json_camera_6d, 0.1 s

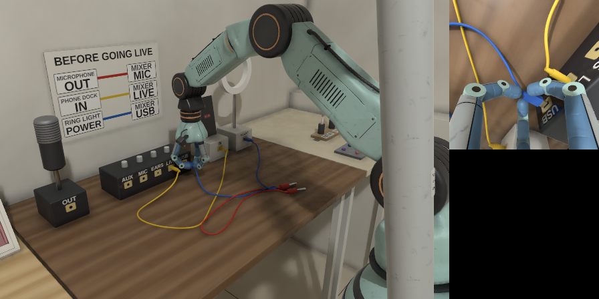R -95 55 1079, 1 94 35, -74 -23 64, 14, tips 0 -13 131, 14 5 132, -15 6 132. Base. Camera 493, 0 -93 -38
{"arm": {"position": [-0.095, 0.055, 1.079], "rotation": [-0.678, 0.268, -0.685, -0.735, -0.230, 0.638], "gripper": 0.014, "thumb": [0.000, -0.013, 0.131], "index": [0.014, 0.005, 0.132], "middle": [-0.015, 0.006, 0.132]}, "base": [0.000, 0.000, 0.000]}

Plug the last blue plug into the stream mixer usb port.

{"arm": {"position": [-0.097, 0.054, 1.082], "rotation": [-0.678, 0.268, -0.685, -0.735, -0.231, 0.637], "gripper": 0.000, "thumb": [0.000, -0.009, 0.128], "index": [0.003, 0.002, 0.125], "middle": [-0.003, 0.003, 0.125]}, "base": [0.000, 0.000, 0.000]}
